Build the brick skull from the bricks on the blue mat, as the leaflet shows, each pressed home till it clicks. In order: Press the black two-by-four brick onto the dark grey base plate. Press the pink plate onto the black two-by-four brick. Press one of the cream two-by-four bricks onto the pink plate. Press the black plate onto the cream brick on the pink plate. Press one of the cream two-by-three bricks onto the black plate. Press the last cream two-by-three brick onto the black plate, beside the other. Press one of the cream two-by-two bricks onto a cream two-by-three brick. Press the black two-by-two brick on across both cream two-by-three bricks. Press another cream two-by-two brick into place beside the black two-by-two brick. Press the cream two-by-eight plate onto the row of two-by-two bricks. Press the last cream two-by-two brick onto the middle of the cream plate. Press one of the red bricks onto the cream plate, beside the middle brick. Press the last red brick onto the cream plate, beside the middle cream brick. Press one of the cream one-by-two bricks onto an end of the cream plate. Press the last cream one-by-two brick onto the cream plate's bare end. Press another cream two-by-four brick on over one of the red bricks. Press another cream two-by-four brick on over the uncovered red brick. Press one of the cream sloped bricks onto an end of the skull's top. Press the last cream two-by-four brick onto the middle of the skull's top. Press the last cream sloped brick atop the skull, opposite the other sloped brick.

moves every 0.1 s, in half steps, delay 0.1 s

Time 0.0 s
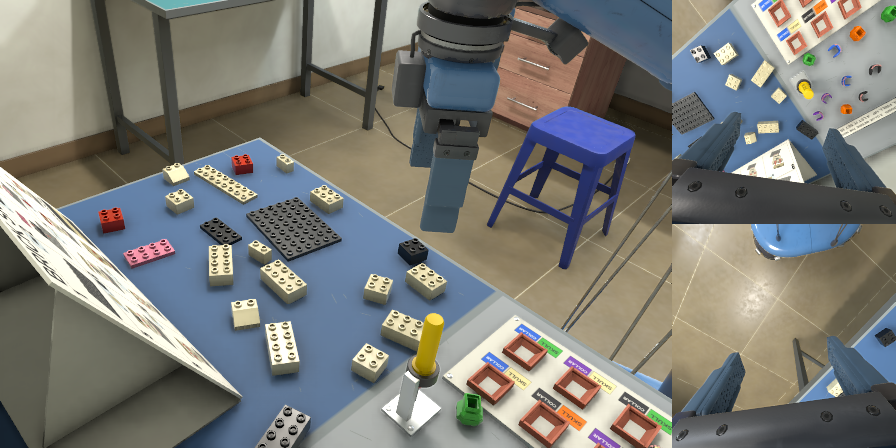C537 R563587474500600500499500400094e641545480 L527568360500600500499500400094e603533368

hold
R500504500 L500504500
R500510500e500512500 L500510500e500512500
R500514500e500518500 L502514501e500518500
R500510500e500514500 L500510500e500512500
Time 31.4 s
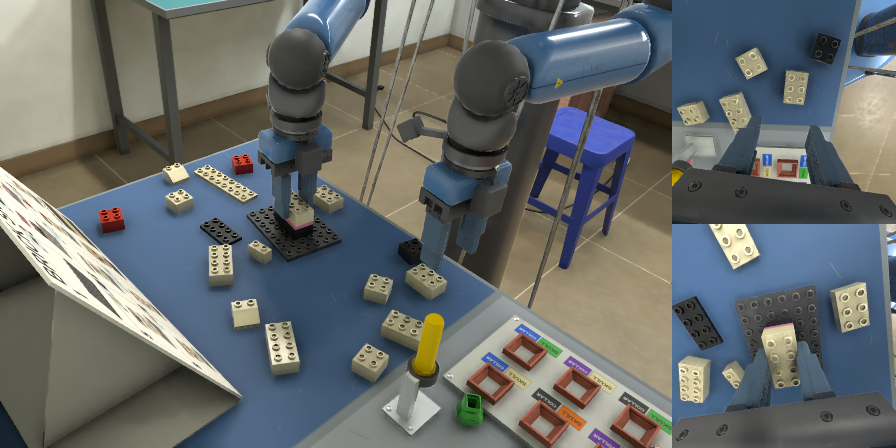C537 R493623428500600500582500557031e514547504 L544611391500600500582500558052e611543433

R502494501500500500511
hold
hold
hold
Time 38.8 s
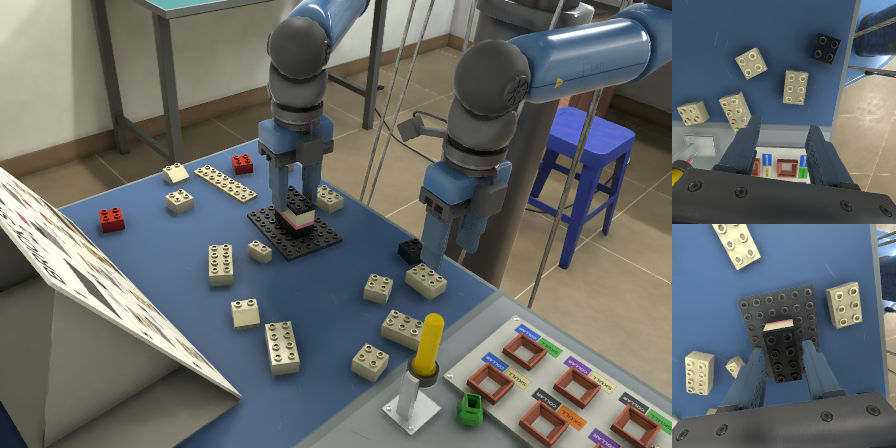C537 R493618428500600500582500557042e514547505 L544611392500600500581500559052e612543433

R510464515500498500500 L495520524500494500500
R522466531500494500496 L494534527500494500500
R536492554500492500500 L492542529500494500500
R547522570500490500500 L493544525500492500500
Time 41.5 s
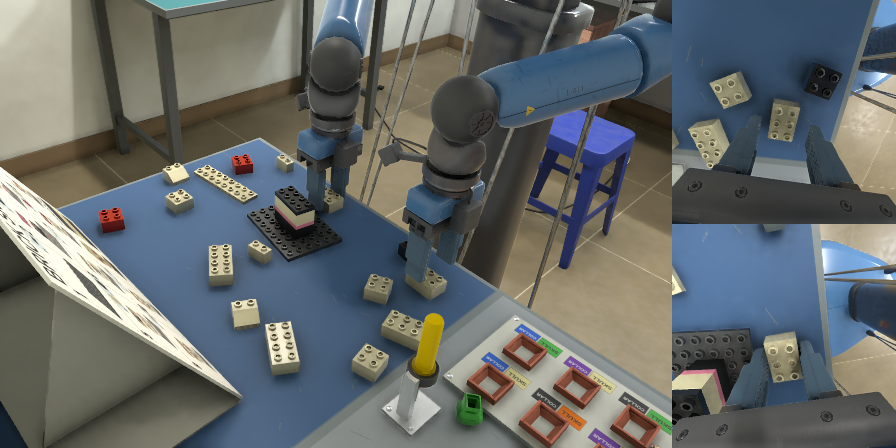C537 R506631447500600500574500567031e514544521 L541624400500600500576500565052e613543428

hold
R500492500
R500478500
R497460497
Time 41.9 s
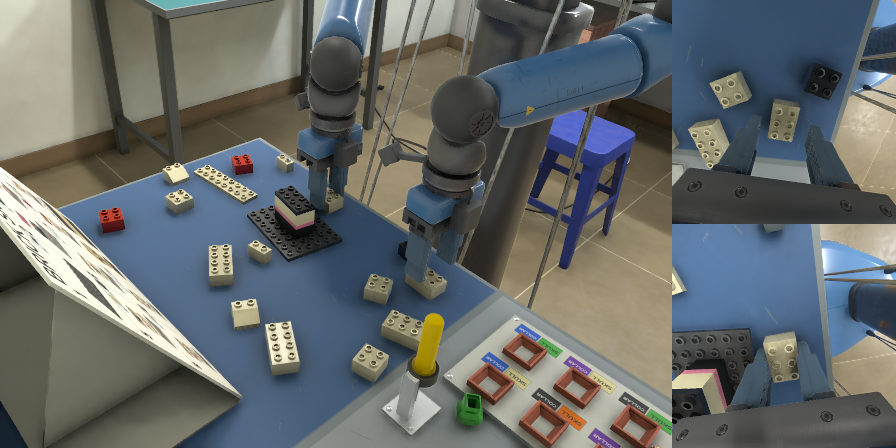C537 R506630447500600500574500567031e515543522 L541624400500600500576500565052e613543428

R490444493500504500500
R474436480500508500500
R453434461502510501500
R443444452502510501500
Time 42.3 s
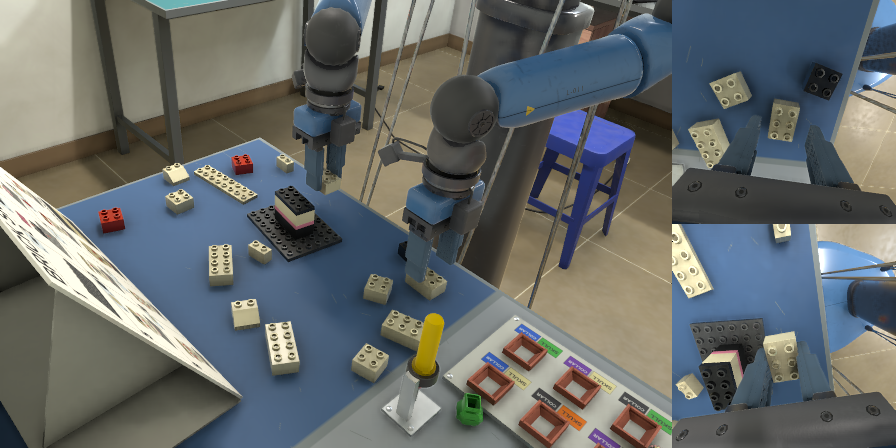C537 R502618443500600499576500565031e517544519 L541624400500600500576500565052e613543428

R445462453500510500500
R457486463500510500500
R471508477500510500500
R486514490499506502500
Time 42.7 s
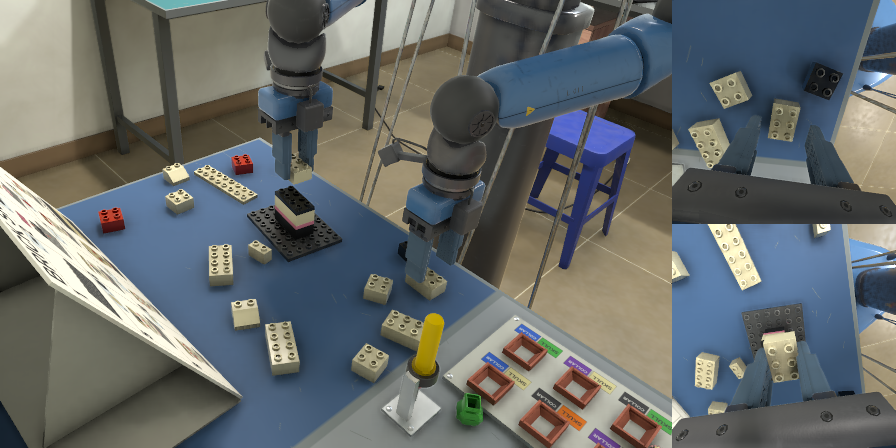C537 R491611434501600500581499558031e516546509 L541624400500600500576500565052e613543428

R495508496
R500502500
hold
hold
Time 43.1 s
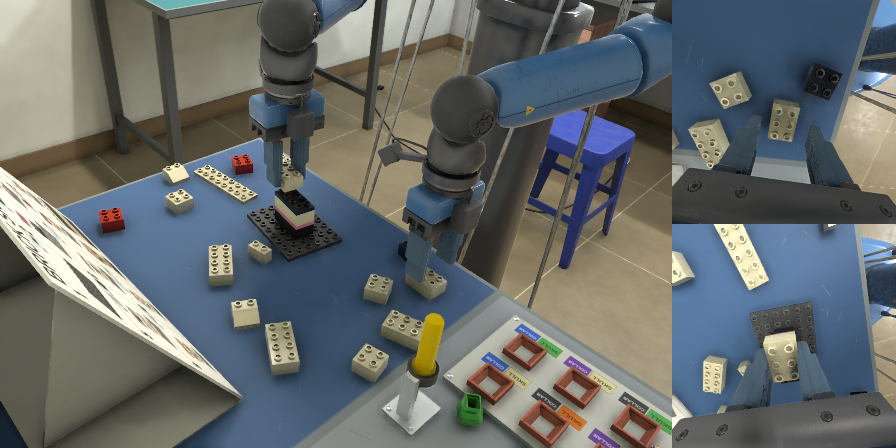C537 R490613434500600500582500557031e516546509 L541624400500600500576500565052e613543428

R502508499
R502516501
R502514501
R500510500
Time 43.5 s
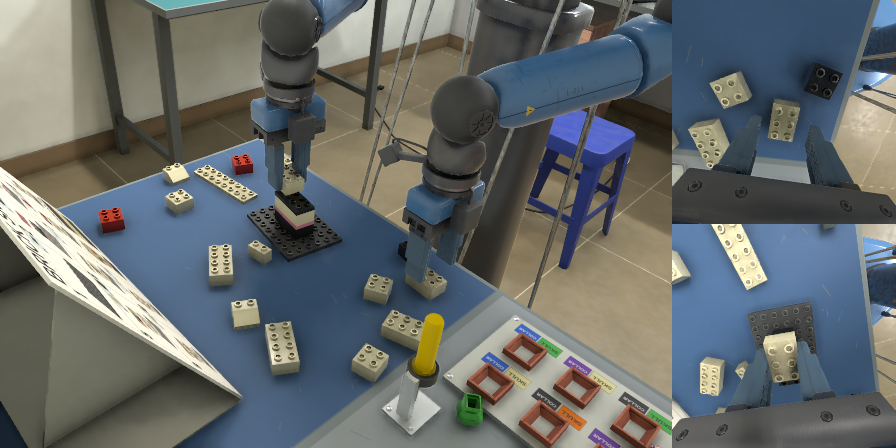C537 R490615433500600500582500557031e516546509 L541624400500600500576500565052e613543428

R500510500
R500516500
R500522500
R500528500
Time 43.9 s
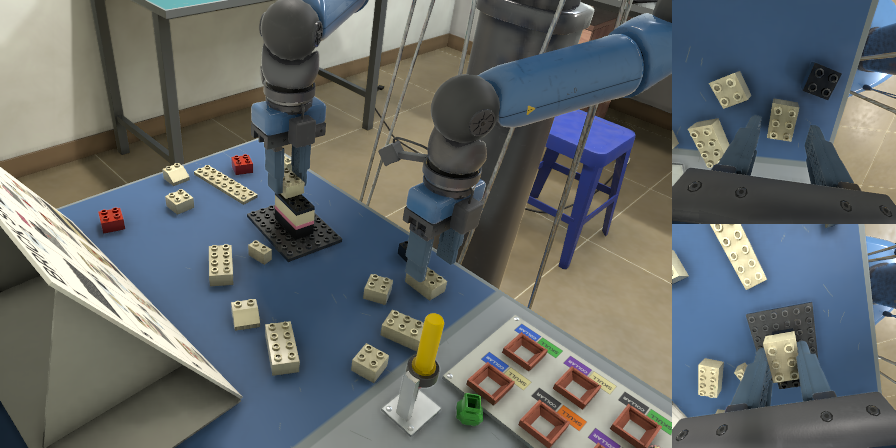C537 R490616433500600499582501557031e516546508 L542624400500600500576500565052e613543428

hold
R500528500502502499500
hold
hold
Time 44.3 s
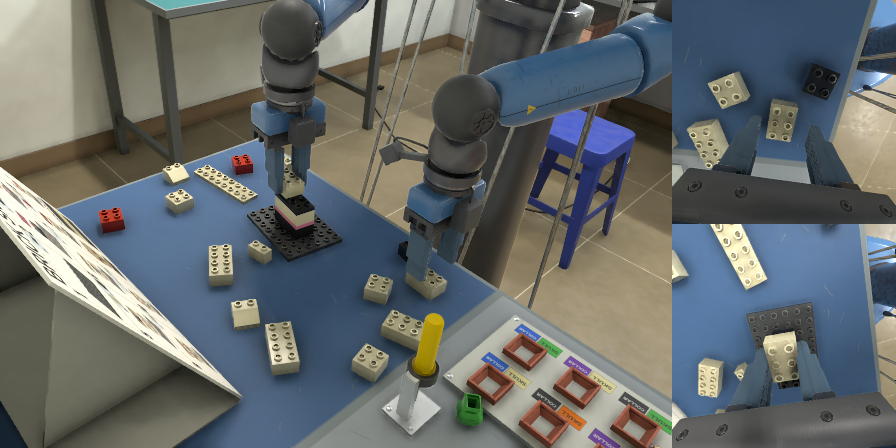C537 R490616433499600500582501557031e516546508 L542624400500600500576500565052e613543428

R500514500 L499500498
R500498500
R497500497499500502500 L499500498
hold
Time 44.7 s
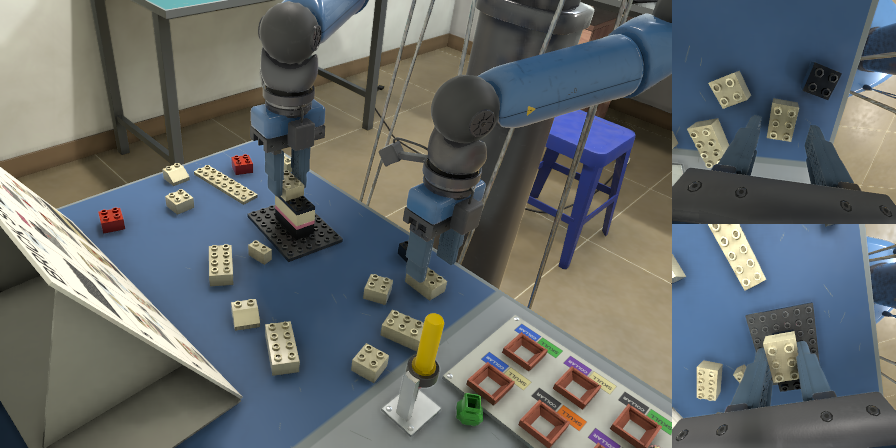C537 R490617433500600500582500557031e516547508 L542624400500600500576500565052e613543428

R499502498 L498500499
hold
hold
R502498501500500500510 L498510501
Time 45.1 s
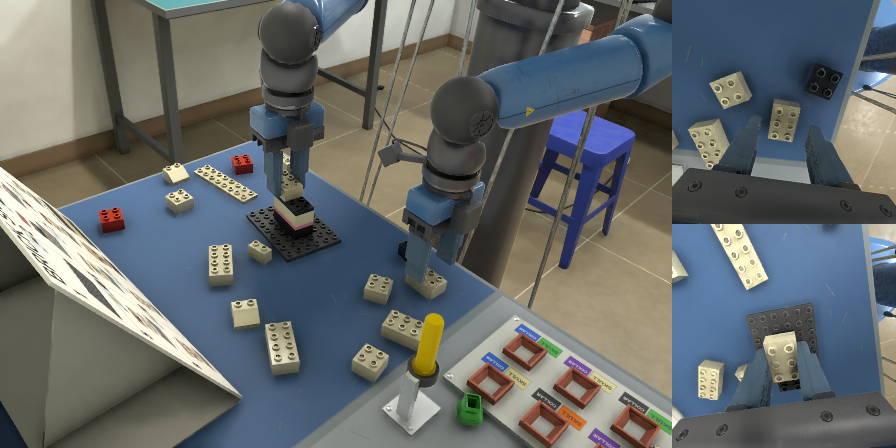C537 R490617433500600500582500557031e516547508 L541624400500600500576500565052e613543428

R501496502500500500511 L496520501500500500490
R500494500 L498526499
L500528500
R500500500 L502524501
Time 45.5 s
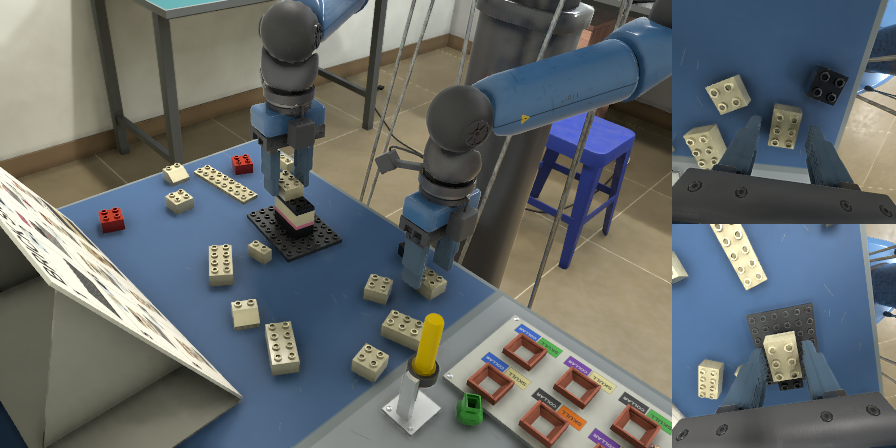C537 R490616433500600500582500557042e516546508 L541628400500600500576500565052e611544427

L500516500
hold
hold
L500500500500500500460
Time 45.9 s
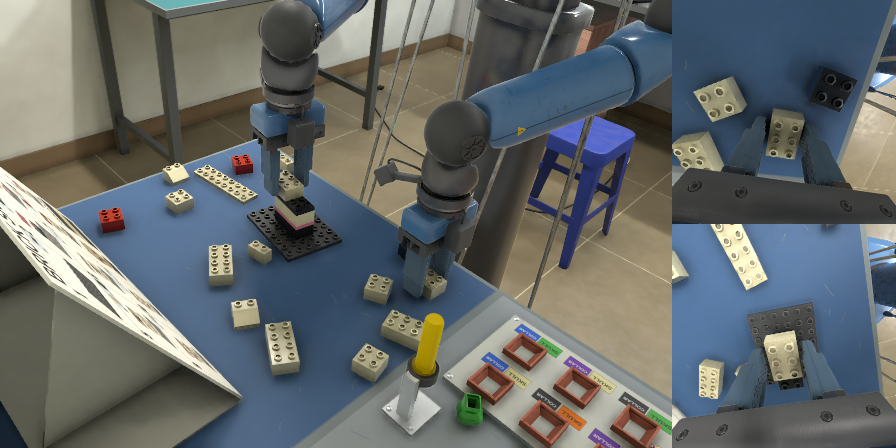C537 R490616433500600500582500557042e516546508 L541631400500600500576500565042e610544427

L500500500500500500460
L500500500500500500469
hold
R500496500 L500498500
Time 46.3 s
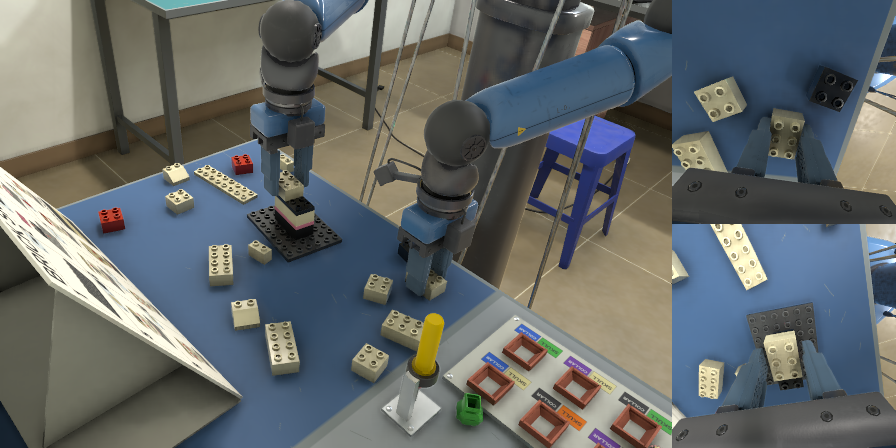C537 R490616433500600500582500557042e516546508 L541631400500600500576500565031e610544427

R500484500 L500486500
R497472503 L498472501
R483464514 L492460506
R467466528500500500510 L480450513
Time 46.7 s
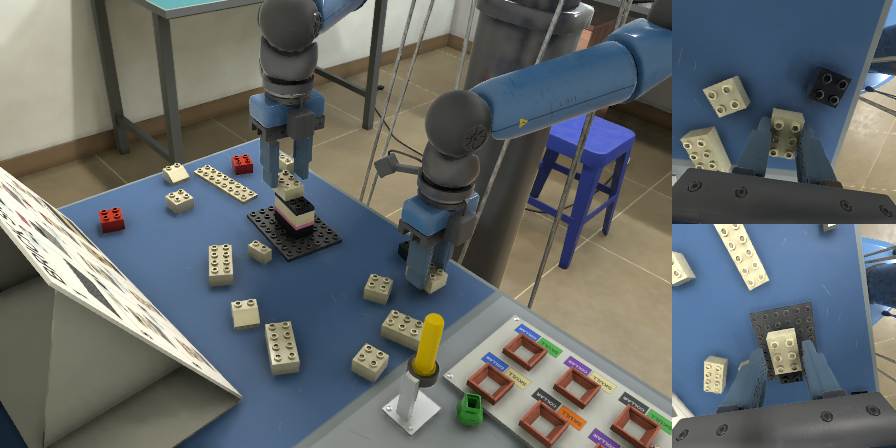C537 R487610435500600500582501557042e517546509 L539624401500600500576500565031e612543427

R443482546 L458448523
R424500561 L436454534500502500500
R417510566 L424460541500504500500
R417516566 L421464542502506501500
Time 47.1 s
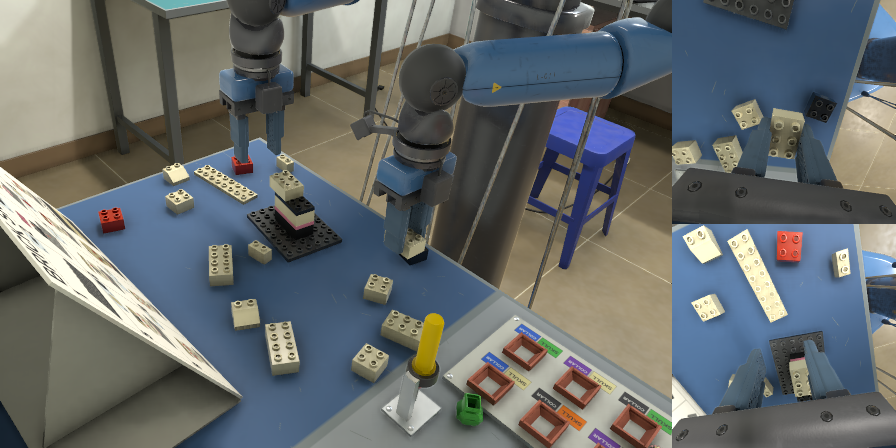C537 R474609446500600499582500557052e523546509 L528615407500600499577501563031e606545421

R417524566 L419468541502506501500
R419528564 L419470543502504501500
R432530555 L421474544500504500500
R446532543 L421478544500506500500
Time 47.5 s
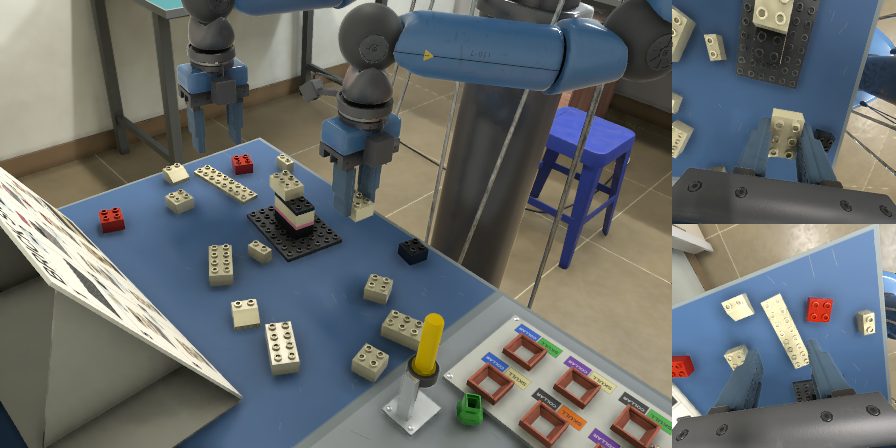C537 R457615460500600499582500557052e524546503 L510609416500600499580500561031e590547418

R465530527 L429488538
R483524514 L441496531502504501500
R494512505 L465506521502506501500
R500504500500500500500 L485512510
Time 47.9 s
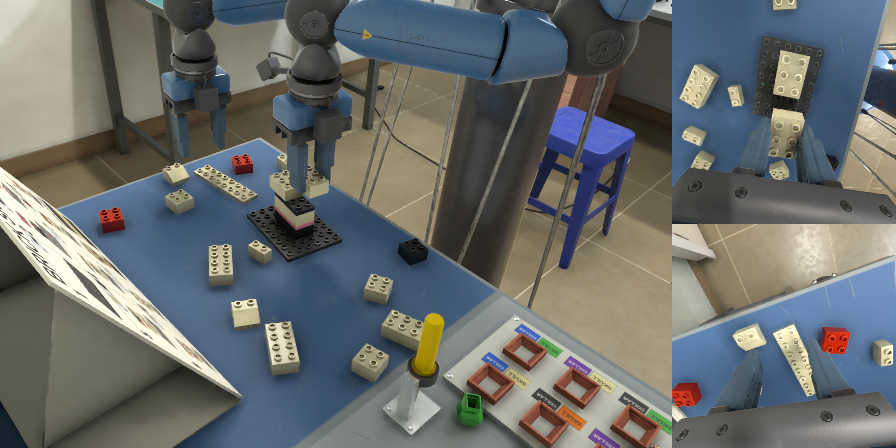C537 R452620463500600500582500557052e522547500 L497608423500600500582500557031e577547418

L495510503
hold
R500498500
hold
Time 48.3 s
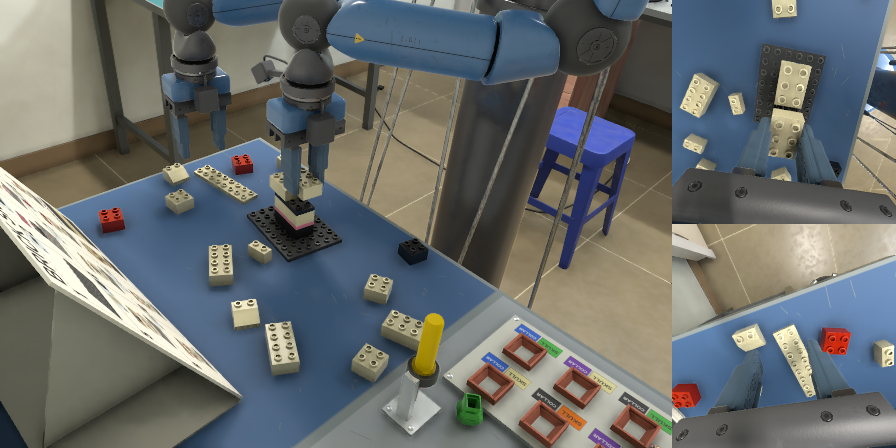C537 R452620463500600500582500557052e521547500 L497609423500600500582500557031e576547418

hold
L502504499
L502510499
L502520499
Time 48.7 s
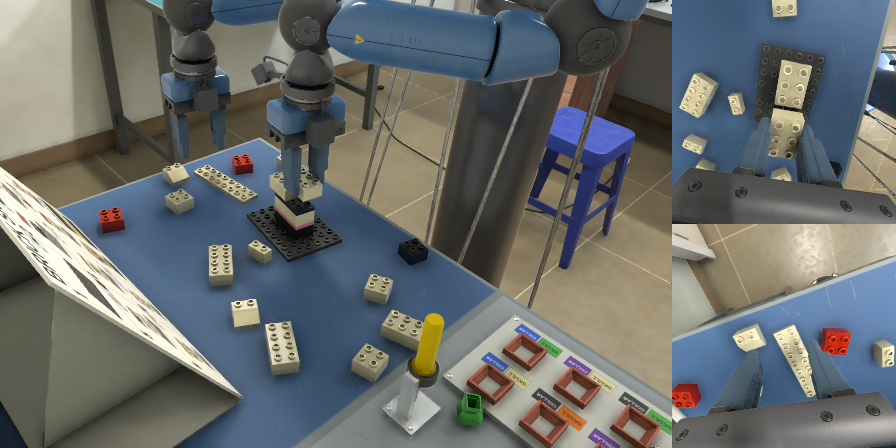C537 R452620463500600500582500557052e521547500 L497610423500600500582500557031e576547418

L500526500
L500522500
L499516502
L499510502
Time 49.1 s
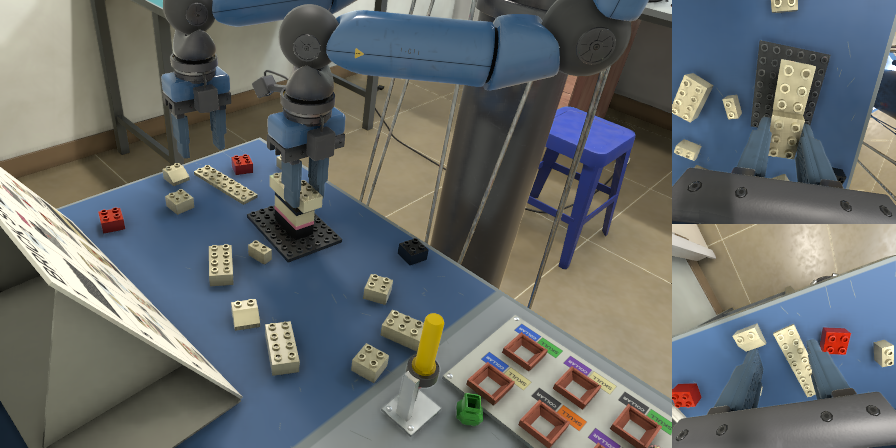C537 R452620463500600500582500557052e521547500 L497615423500600500582500557031e576547418

L499508502
L500510500
L500514500
L500518500
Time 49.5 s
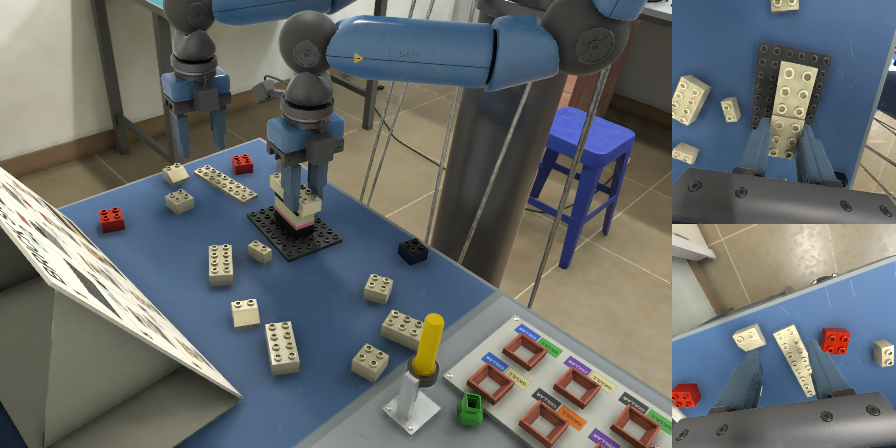C537 R452620463500600500582500557052e521547500 L497617423500600500582500557031e576547418

L502520501
hold
hold
L502512501500500500510
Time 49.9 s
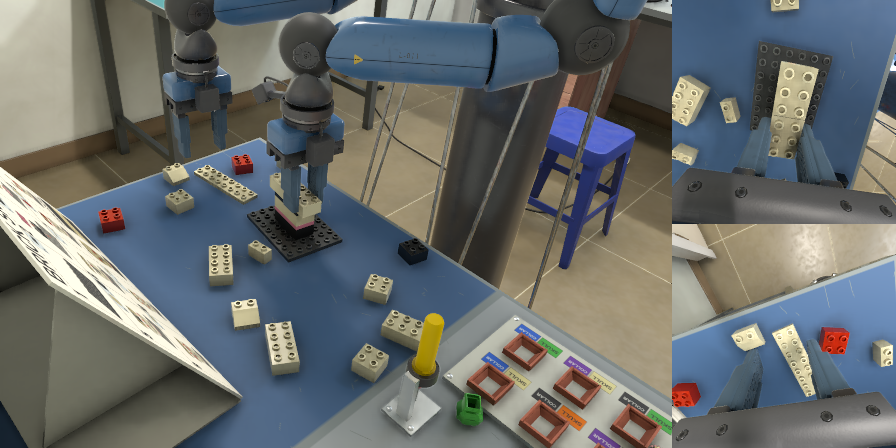C537 R452620463500600500582500557052e521547500 L497617423500600500582500557030e575547418

L502504501500500500512
L502502501
hold
hold
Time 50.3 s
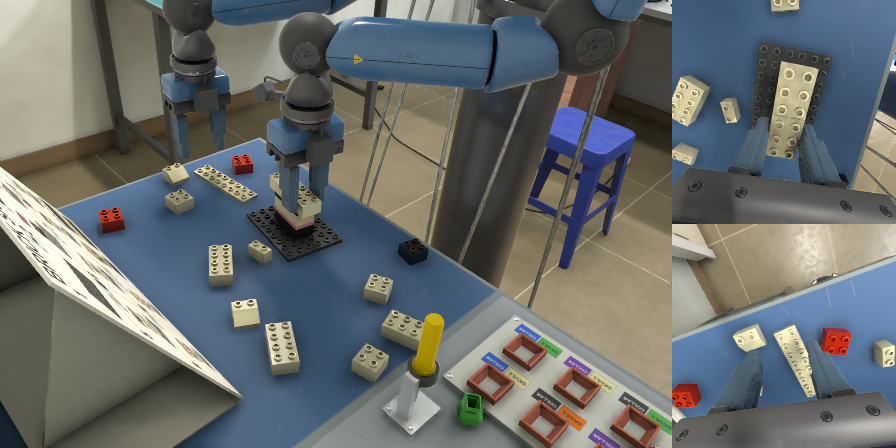C537 R452620463500600500582500557052e521547500 L497617424500600500582500557042e576547418

L500498500
L500486500
L501474498
L510466488500492500500
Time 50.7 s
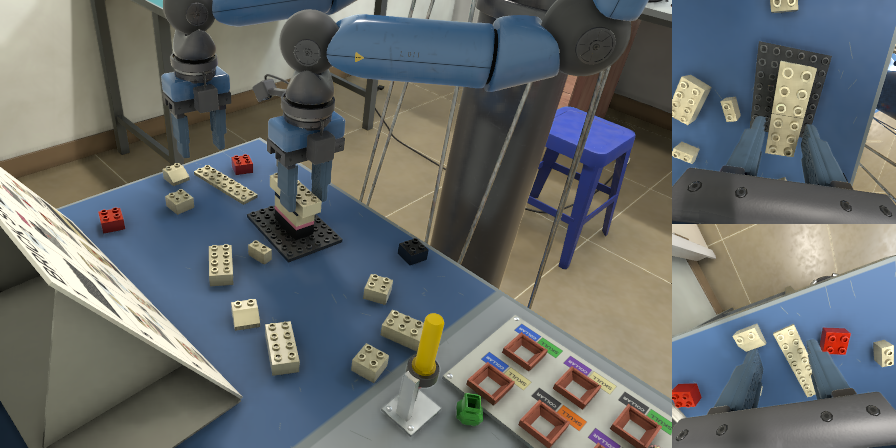C537 R452620463500600500582500557052e521547500 L497614423500600500582500557042e576547418

L524466476500484500509
L542482456501476498500
L556502441501470498500
L562518435498468499500
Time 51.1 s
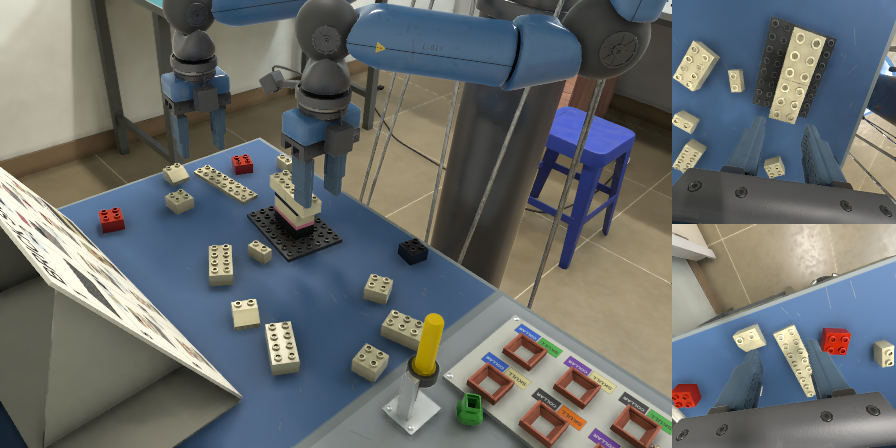C537 R452620463500600500582500557052e521547500 L505610415500600501571499570051e585548417

L561524432498468499500
L559530434500468500500
L557534439500470500500
L550536450498470499500
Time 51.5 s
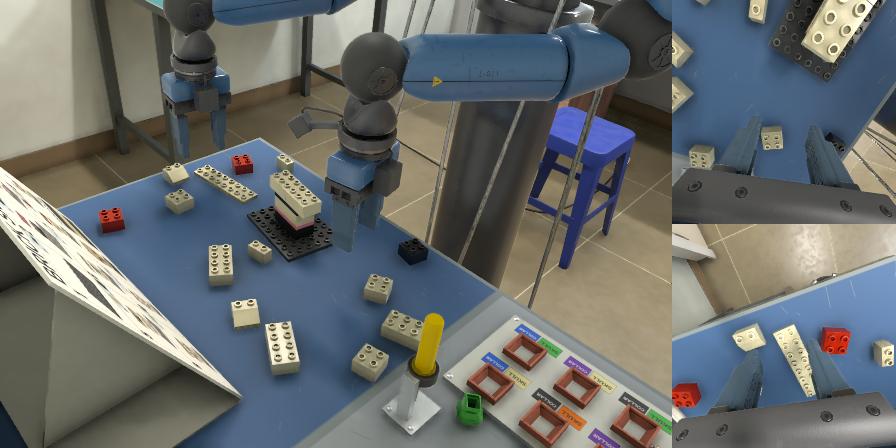C537 R452620463500600500582500557052e521547500 L518617400500600501552499585051e595547420

L536536461498470499500
L521530477498472499500
L509524490498480499500
L503512497498490499500
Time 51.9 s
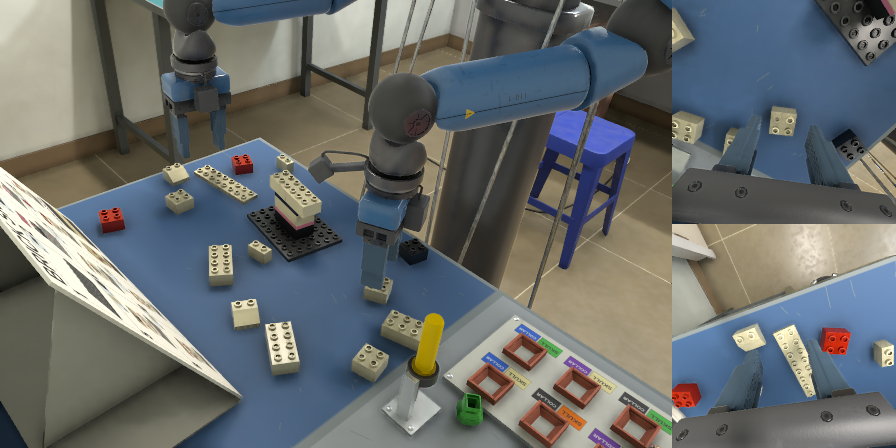C537 R452620463500600500582500557052e521547500 L524623395500600500535500594051e597547421

L501504498500496500500
R500500500 L500500500
hold
L500500500
L500508500
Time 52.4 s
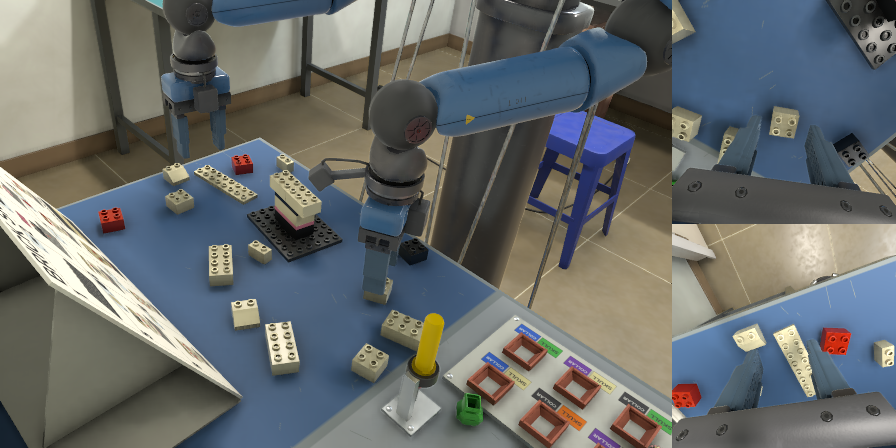C537 R452620463500600500582500557052e521547500 L524624395500600500533500594051e597547421

L500518500500500500491
L500526500
L500528500
L500522500
